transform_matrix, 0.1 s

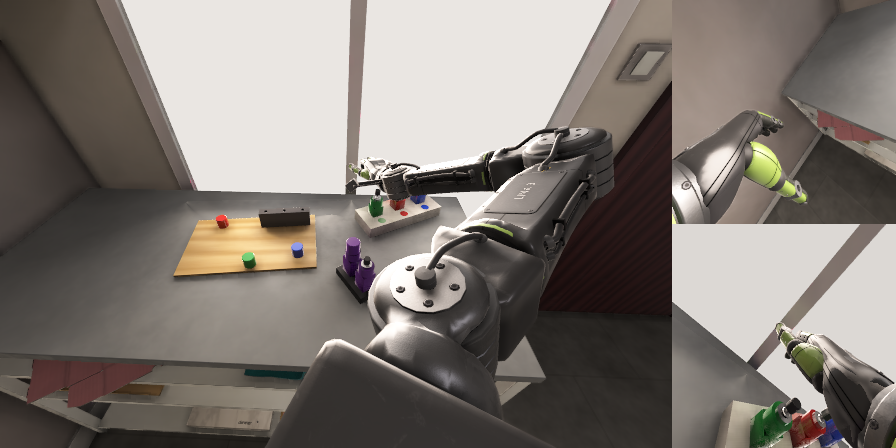R 295 -739 112, 28 -37 -89, 53 -71 46, 0, tips 65 96 80, 23 81 105, 4 84 111, -13 78 106, -31 69 91. L 580 111 231, 0 0 -100, -100 0 0, 96, tips 15 12 123, 21 -106 124, 4 -106 125, -13 -107 122, -28 -104 102. Base. Head -63 41. Camera 60 -77 569, 35 -67 -66, -89 -46 0
right matrix: 0.804 0.526 0.278 0.295 0.595 -0.712 -0.372 -0.739 0.002 0.464 -0.886 0.112; gripper: 0.000; thumb: 0.065 0.096 0.080; index: 0.023 0.081 0.105; middle: 0.004 0.084 0.111; ring: -0.013 0.078 0.106; little: -0.031 0.069 0.091
left matrix: 0.001 -1.000 -0.002 0.580 -1.000 -0.001 0.002 0.111 -0.002 0.002 -1.000 0.231; gripper: 0.096; thumb: 0.015 0.012 0.123; index: 0.021 -0.106 0.124; middle: 0.004 -0.106 0.125; ring: -0.013 -0.107 0.122; little: -0.028 -0.104 0.102
base: 0.000 0.000 0.000
head: -1.091 0.720

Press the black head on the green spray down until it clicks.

right matrix: 0.804 0.526 0.278 0.295 0.595 -0.712 -0.372 -0.740 0.002 0.464 -0.886 0.085; thumb: 0.065 0.096 0.079; middle: 0.004 0.085 0.112
left matrix: 0.001 -1.000 -0.003 0.580 -1.000 -0.001 0.002 0.111 -0.002 0.003 -1.000 0.231
head: -1.090 0.719
